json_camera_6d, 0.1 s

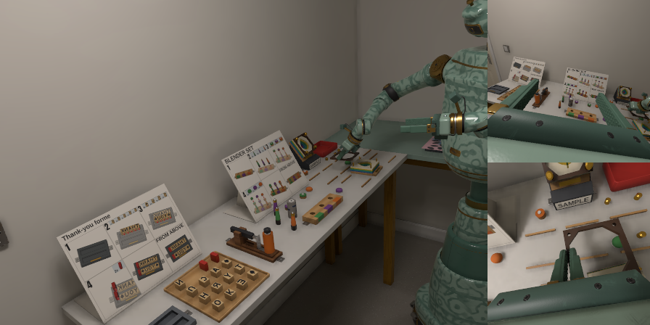R 482 -27 1942, -36 66 66, 62 -36 70, 6. L 516 -117 1223, -87 -1 50, 48 -27 83, 110. Base. Camera 837, -12 -92 -37
{"right": {"position": [0.482, -0.027, 1.942], "rotation": [-0.696, -0.660, 0.283, 0.623, -0.359, 0.695], "gripper": 0.006}, "left": {"position": [0.516, -0.117, 1.223], "rotation": [-0.131, -0.962, -0.239, 0.481, -0.273, 0.833], "gripper": 0.110}, "base": [0.000, 0.000, 0.000]}

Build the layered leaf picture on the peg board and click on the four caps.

{"right": {"position": [0.530, -0.023, 1.923], "rotation": [-0.705, -0.662, 0.256, 0.601, -0.365, 0.711], "gripper": 0.004}, "left": {"position": [0.516, -0.117, 1.223], "rotation": [-0.131, -0.962, -0.239, 0.481, -0.273, 0.834], "gripper": 0.110}, "base": [0.000, 0.000, 0.000]}
